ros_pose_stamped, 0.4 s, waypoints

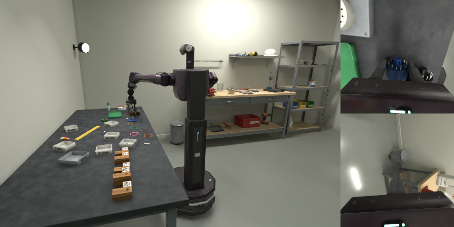R 651 -329 1049, 68 10 -73, 73 -3 68, 0. L 523 506 882, 5 0 -100, -5 -100 0, 56. Base. Camera -1536 607 1359, 94 -25 -25, -26 -97 0
right_pose: {position: {x: 0.6514, y: -0.3288, z: 1.0487}, orientation: {x: 0.655, y: 0.659, z: 0.295, w: 0.222}}
right_gripper: {position: 0.0000}
left_pose: {position: {x: 0.5234, y: 0.5061, z: 0.8816}, orientation: {x: 0.999, y: -0.025, z: 0.026, w: 0.001}}
left_gripper: {position: 0.0564}
base: {forward: 0.0000, left: 0.0000, turn_left: 0.000}

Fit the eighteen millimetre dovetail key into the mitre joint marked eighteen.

right_pose: {position: {x: 0.6514, y: -0.3289, z: 1.0487}, orientation: {x: 0.655, y: 0.659, z: 0.295, w: 0.222}}
left_pose: {position: {x: 0.5225, y: 0.5111, z: 0.8827}, orientation: {x: 0.999, y: -0.023, z: 0.025, w: 0.002}}
left_gripper: {position: 0.0498}
